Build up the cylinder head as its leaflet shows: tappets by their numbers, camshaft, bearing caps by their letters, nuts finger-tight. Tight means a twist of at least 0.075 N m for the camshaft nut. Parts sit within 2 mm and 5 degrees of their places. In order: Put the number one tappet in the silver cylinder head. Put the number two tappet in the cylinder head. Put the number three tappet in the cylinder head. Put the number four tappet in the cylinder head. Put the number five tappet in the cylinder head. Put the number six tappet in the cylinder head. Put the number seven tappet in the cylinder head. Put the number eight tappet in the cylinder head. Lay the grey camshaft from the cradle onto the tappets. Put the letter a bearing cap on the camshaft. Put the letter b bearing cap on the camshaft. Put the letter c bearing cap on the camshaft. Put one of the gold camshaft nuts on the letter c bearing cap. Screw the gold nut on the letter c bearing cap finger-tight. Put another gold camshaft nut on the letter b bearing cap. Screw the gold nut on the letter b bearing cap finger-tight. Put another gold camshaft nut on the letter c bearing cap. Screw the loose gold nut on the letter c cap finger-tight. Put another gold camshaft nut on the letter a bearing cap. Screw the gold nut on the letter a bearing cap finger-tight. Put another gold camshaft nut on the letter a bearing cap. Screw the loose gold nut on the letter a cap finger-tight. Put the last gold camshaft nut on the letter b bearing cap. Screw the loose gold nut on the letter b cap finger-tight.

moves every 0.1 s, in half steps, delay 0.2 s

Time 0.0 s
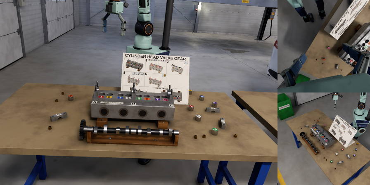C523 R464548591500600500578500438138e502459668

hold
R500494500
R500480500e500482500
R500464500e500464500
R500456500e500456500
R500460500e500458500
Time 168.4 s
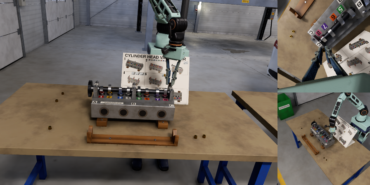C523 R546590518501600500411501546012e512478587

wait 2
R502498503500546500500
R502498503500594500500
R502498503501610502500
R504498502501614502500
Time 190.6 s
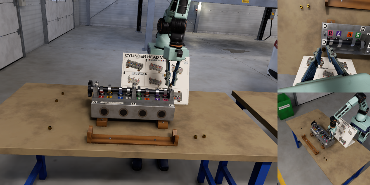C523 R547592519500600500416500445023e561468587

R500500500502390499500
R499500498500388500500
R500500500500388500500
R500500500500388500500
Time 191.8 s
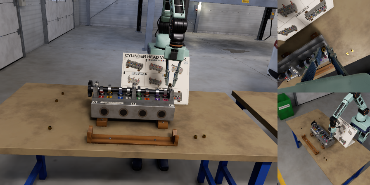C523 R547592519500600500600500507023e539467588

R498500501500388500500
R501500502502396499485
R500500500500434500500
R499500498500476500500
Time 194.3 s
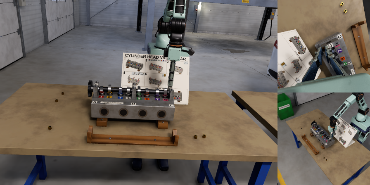C523 R547592519501600500465500406012e555467587

R500500500498558501500
R500500500500550500500
R500500500500542500500
R500500500501534502500
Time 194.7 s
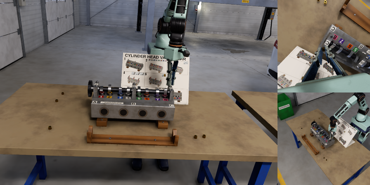C523 R547592519501600500426500433012e559468587

R500500500501528502500
R500500500500524500500
R500500500500514500500
R500500500500506500500
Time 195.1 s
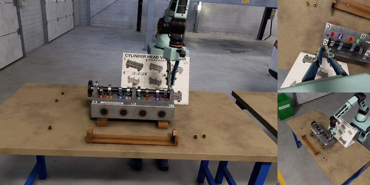C523 R547592519500600500413500450013e562468587

hold
hold
R500500500500502500510
R500500500500500500505
hold
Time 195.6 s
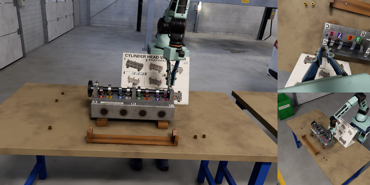C523 R547592519500600500412500452013e562468587

hold
hold
hold
R502480499
R502458496500494500509
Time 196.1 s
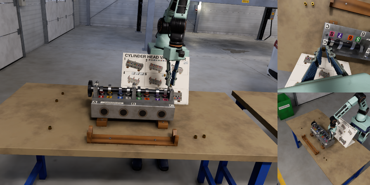C523 R547592519500600500412500452018e562468587

R513448479501468502500
R524452460501442502500
R534474443504430502500
R539498435504426502500
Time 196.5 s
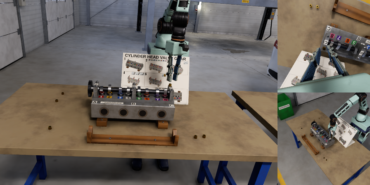C523 R549582515499600500426500433027e561467589

R539522435501424502500
R537534437501424502500e494548451
R535544440499424503500
R533552442499424503500
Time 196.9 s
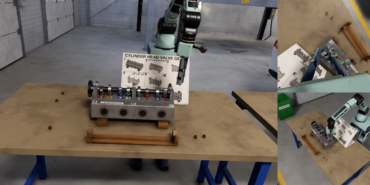C523 R558585501497600502473501404027e561476579

R532556447498426501500
R529558449498424501500
R527560451497424502500
R527562451497424502500
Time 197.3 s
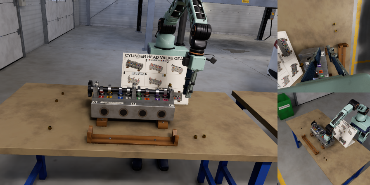C523 R565596489495600499528501404027e561489569

R526562453497426502500
R525564454496424501500
R526564456496424501500
R524564457496426501500
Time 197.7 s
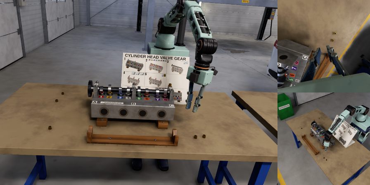C523 R570610479495600495576500435027e561503561

R522568461496426501500
R518568469496428501500
R511554481497446499500
R506536491497464499500
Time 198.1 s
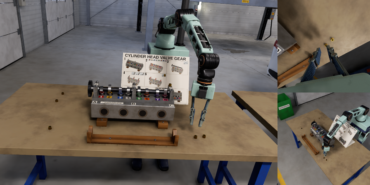C523 R575624471498600491599500484027e560520557

R502516496497482499500
R502504499
hold
hold
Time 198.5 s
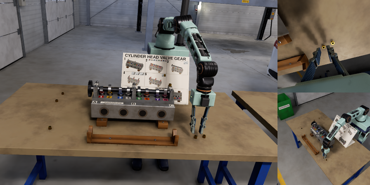C523 R576629470500599489600500501027e559524556

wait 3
R500510500500498500500
R499520498
R499526498500498500500
R500524500500498500493
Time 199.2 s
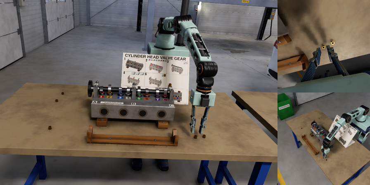C523 R576630470501599489600500501027e559526555

R500518500500498500500
R500512500
R500506500
hold
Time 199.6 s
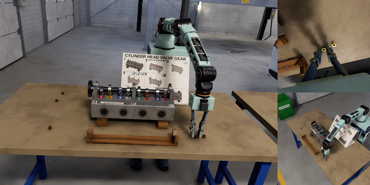C523 R576635469501599489600500502020e559529555

R500500500500500500487
hold
hold
hold
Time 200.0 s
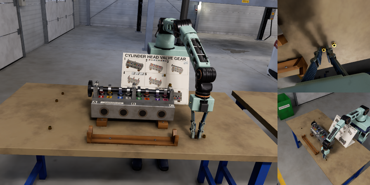C523 R576636470501599489600500502013e559529555

hold
hold
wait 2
R498478501500494500500
R492452503500484500500
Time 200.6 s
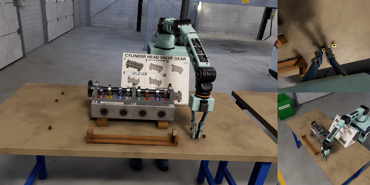C523 R576635470501599489600500502012e559529555

R469426511500464500500
R445416522502444499500
R429414531502436499500
R420418535502432499500
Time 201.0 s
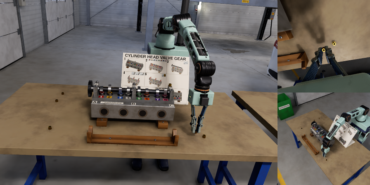C523 R571624471502599489598500522012e551514557

R416420537503430501500
R415424538503430501500
R412428538501430502500e418456539
R412430538502432499500e422466538
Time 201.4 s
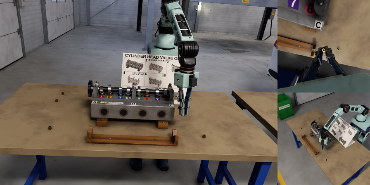C523 R554606478507599491574500567012e534498564

R410432539502432499500
R409434540502430499500
R405440542501430502500
R404448543501432502500
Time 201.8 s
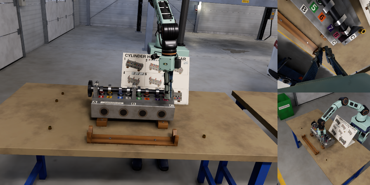C523 R535591487511599496531501595012e519491573

R399460546500430500500
R396476546502430499500
R407508541502436499500
R427534532501446502500
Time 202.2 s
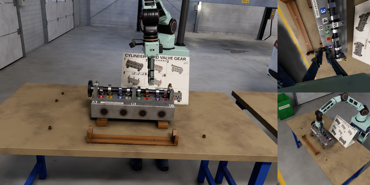C523 R513581496511599501480501598012e507488581

R457540519501464502500
R481532508500480500500
R496518501
hold
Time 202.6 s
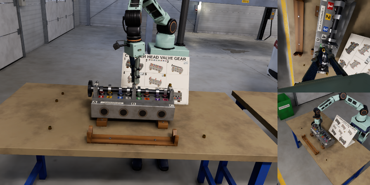C523 R499587502510599505447501585012e501493582

hold
hold
hold
hold
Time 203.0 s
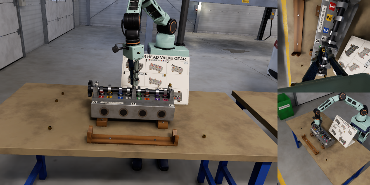C523 R499588502510599505447501585012e501493582

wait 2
R502504499
R503508501
R500510500
R498510501
R500508500
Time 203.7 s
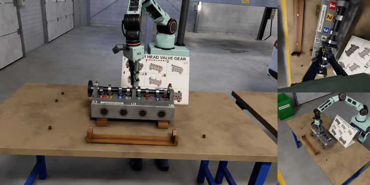C523 R500589502510599505447501585012e501493582

hold
hold
hold
hold
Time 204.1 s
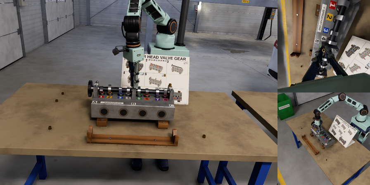C523 R500591502510599505447500585012e500494582

hold
R499498498
hold
hold
R499498498498500501510
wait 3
R501500502499500503500
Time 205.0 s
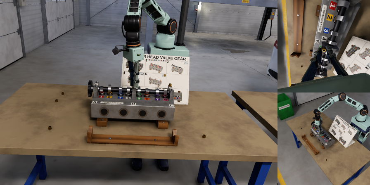C523 R500590502509599505447501585022e500493582

R504500502495500511500
R505500504490500517485
R504500502492500513500
R501498502
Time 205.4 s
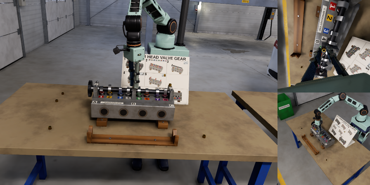C523 R500590502502600501447501585021e502489584

R499500498
hold
hold
hold
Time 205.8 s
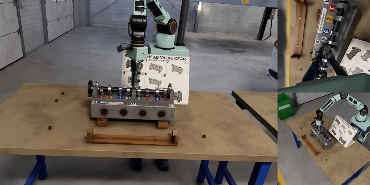C523 R500590503500600500447501585012e503487584

hold
R499500498500548500500
R499500498500596500500e518490495
R499500498501614502500
R497500499501616502500
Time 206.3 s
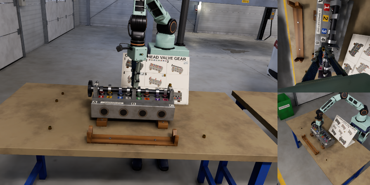C523 R500590503501600500480501598012e505486584

R497500499501616502500
R498500501501616502500
R498500501501616502500
R499500503501616502500
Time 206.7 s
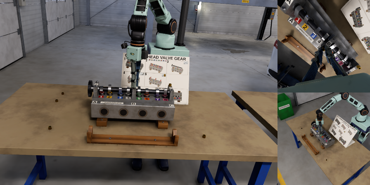C523 R500590502501600500561500579012e512484582

R499500503501618502500
R499500503500618500500e526494492
R499500503500616500500
R502500503501616502500
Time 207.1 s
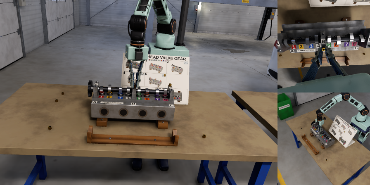C523 R500590502500600499600500504012e518482580

R502500503501616502500
R502500503502614499500
R504500502502616499500
R504500502500616500500
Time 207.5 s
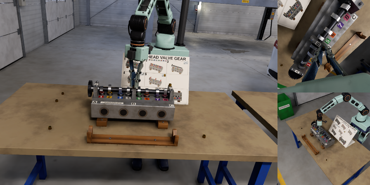C523 R500591502500600499567499426012e524482578

R504500502500616500500
R506500501500616500500
R504500499500614500500e525502490
R504500499500616500500
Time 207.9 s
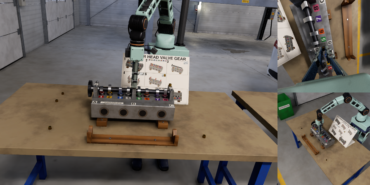C523 R500591503500600499487499401012e531482575

R504500499500614500500
R503500498500618500500
R503500498500616500500
R503500498500618500500
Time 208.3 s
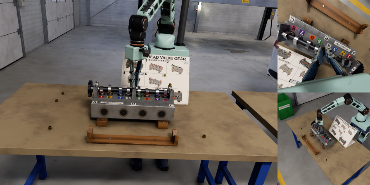C523 R500591503500600500411500455012e537483573

R503500498498616501500
R502500496498610501510
R502500496500568500500
hold
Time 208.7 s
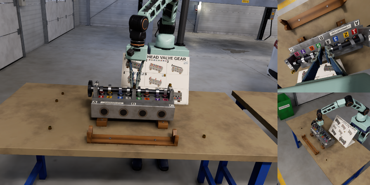C523 R500591503500600500404500528014e543485571

hold
R498500501500492500500
R500502500500452500500
R500500500500408500500
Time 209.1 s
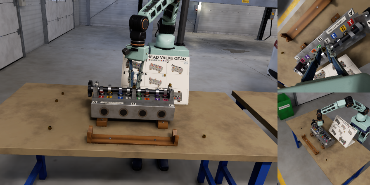C523 R500591503500600500405500532023e544486570

R500500500500386500500
R498500501500384500500
R498500501500384500500
R500500500500384500500
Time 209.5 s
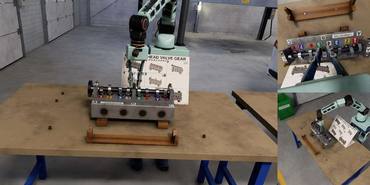C523 R500591503500600500413500451023e539484572

R500500500500384500500e464492515
R500500500500382500500
R500500500500382500500
R501500502502384499500
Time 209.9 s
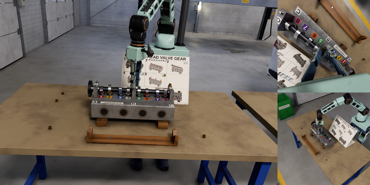C523 R500591503500600499482499402023e532482575

R500500500502384499500
R500500500500382500500
R500500500500384500500
R500500500500382500500
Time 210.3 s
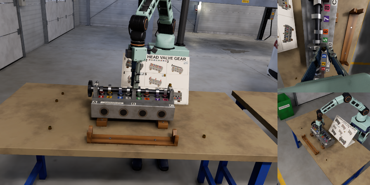C523 R500591503500600500554500416023e526481577

R500500500502382499500
R500500500502384499500
R500500500500384500500
R500502500500382500500
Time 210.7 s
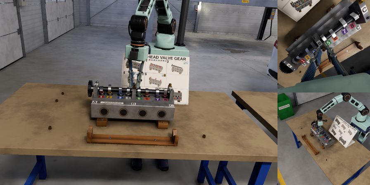C523 R500591503500600500599500487023e519482579

R500502500500382500500
R500500500500382500500e462510511
R500500500502384499500
R500500500502382499500
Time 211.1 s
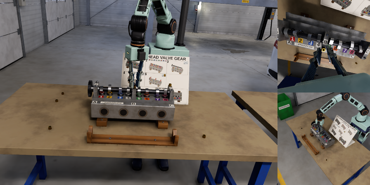C523 R500591502500600499574501568023e513483581

R500500500500384500500
R500500500500392500485
R500500500500430500500
hold
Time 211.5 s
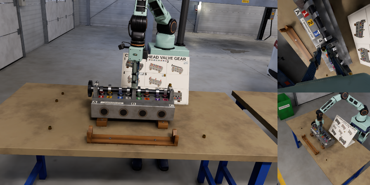C523 R500590503500600500497500600021e506486583

R500500500
R500500500499500498500
hold
R500500500500500500500
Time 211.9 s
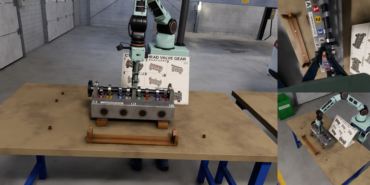C523 R500591503500600500486500599012e505486584

hold
hold
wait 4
R501502502500548500500
R501502502500598500500
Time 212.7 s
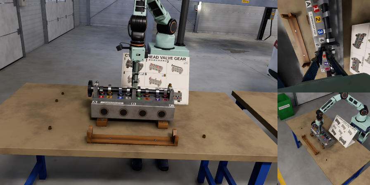C523 R500591503500600499486501599012e505486584

R501502502500614500500
R501502502500614500500
R501502502502618499500
R501502502502616499500
